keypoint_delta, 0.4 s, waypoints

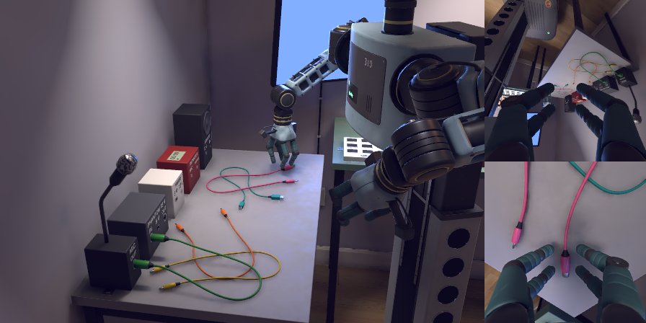R 122 676 1515, 0 100 0, -55 0 83, 31, tips 19 -24 131, 19 23 131, -19 24 131, -19 -24 131. L 185 422 741, -22 74 63, -95 0 -32, 31, tips 19 24 131, 19 -23 131, -19 -23 131, -19 24 131. Base. Camera 717, -1 41 91, 100 2 0

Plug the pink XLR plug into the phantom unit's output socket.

R499526500503499497498499504t500500500i500500500m500500500r500500500 L499500500505500502497500499t500500500i500499500m500499500r500501500
